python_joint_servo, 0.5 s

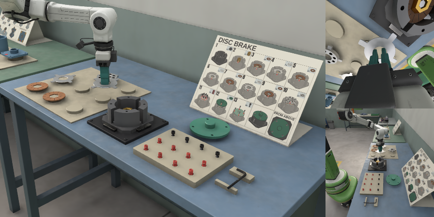R joints -64 68 104 116 -64 -88 -11, 674 0 110, 0 0 -100, -71 -71 0, 13. Torso joints 565. Base. Camera -156 -1061 641, 66 61 -43, 69 -73 3
arm.servo_j([-1.112, 1.180, 1.811, 2.027, -1.115, -1.541, -0.183])
arm.gripper.move(0.013)
torso.move(0.565)
base.move(0.000, 0.000, 0.000)

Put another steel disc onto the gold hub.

arm.servo_j([-0.785, 1.077, 1.750, 2.022, -1.052, -1.633, -0.479])
arm.gripper.move(0.016)
